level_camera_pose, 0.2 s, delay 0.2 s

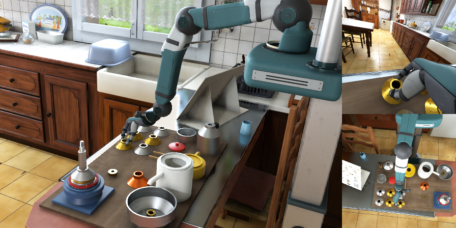R -154 710 1361, -41 88 -23, -48 0 87, 17, tips 15 24 125, 16 69 125, 6 43 68. Camera 750, 2 39 92, 100 -6 0
R461677590459588477452500587017t500500500i500500500m500500500

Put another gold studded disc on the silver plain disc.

R461672588459588477451500587003t501504499i500495499m500500496
